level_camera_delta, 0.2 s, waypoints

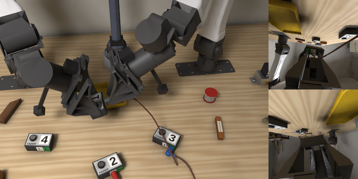R -100 496 429, 84 53 12, -19 8 98, 64. L -57 487 444, -83 50 -22, 21 -8 -97, 32. Camera 593, 0 72 70, 100 0 0

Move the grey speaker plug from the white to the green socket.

R500500500500500500490 L497503499
